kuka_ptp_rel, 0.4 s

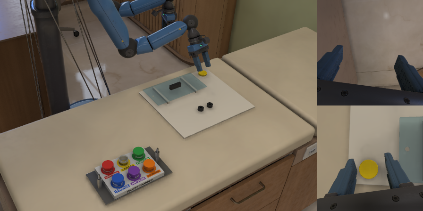R joints 4 18 98 -26 -99 -129, 576 -347 841, 22 -45 -86, -90 -45 1, 52. L joints -18 22 93 0 -115 18, 530 68 816, 0 0 -100, 0 100 0, 94. Torso joints 598. Base. Camera -171 -1821 1925, 26 73 -63, 95 -30 4

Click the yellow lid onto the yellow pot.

R: PTP_REL {A1 -1.28, A2 0.33, A3 -2.01, A4 -0.39, A5 1.09, A6 1.29}
L: PTP_REL {A1 0.05, A2 0.00, A3 -0.03, A4 0.03, A5 0.02, A6 -0.04}
